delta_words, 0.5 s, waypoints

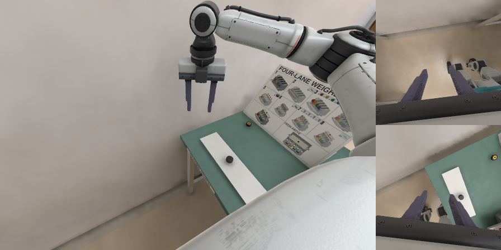R 41 330 403, 1 100 0, 100 -1 -10, 61. L -412 267 -11, 0 100 0, 89 0 46, 61. Base. Head -27 46. Camera 1358, 0 72 69, 100 0 0

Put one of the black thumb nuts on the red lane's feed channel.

R right 50 down 20 away 26 ccw 25 close 8 L right 0 B500500500
